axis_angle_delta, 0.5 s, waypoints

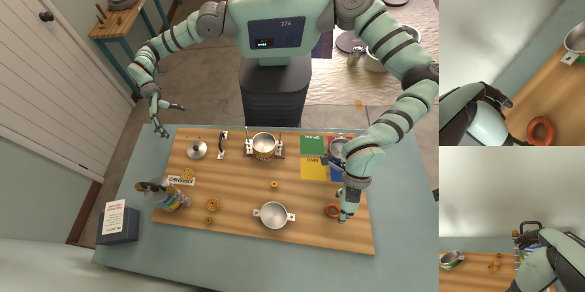R 482 -300 244, 20 74 -64, 97 -23 4, 81, tips 13 -17 100, 18 95 101, 3 95 102. L 658 219 77, 0 1 -100, -100 0 0, 43, tips 13 -1 105, 13 -77 105, 5 -37 63. Base. Camera 835 16 775, -44 -25 -86, -17 97 -19

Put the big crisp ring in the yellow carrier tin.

right position: 0.0 0.0 0.0; thumb: 0.0 0.0 0.0; index: 0.0 0.1 0.0; middle: 0.0 0.0 0.0
left position: 0.0 0.0 -5.1; rotation: -1.00 -0.04 -0.01 0.4; gripper: 4.3; thumb: 0.0 -0.1 0.0; index: 0.0 0.0 0.0; middle: 0.0 0.1 -0.1
base: 0.0 0.0 0.0
